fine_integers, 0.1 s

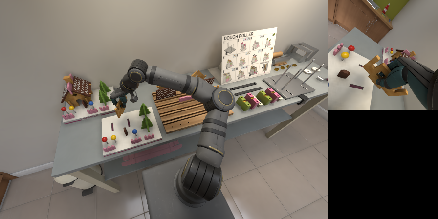R 441 203 1004, 0 -1 -100, 39 92 -1, 3, tips 13 32 105, 17 48 105, 4 47 105. Base. Head -18 52. Camera 11 135 1473, 59 -19 -79, -31 -95 0
44055,20251,100363,6256,30771,-130,303,1278,3208,10452,1703,4792,10476,385,4750,10539,0,0,0,-3136,9068

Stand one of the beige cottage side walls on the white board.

43390,23783,99019,3276,31210,2,0,1377,4617,9878,1677,3985,10158,405,4116,10259,-15,-2,0,-3135,9066
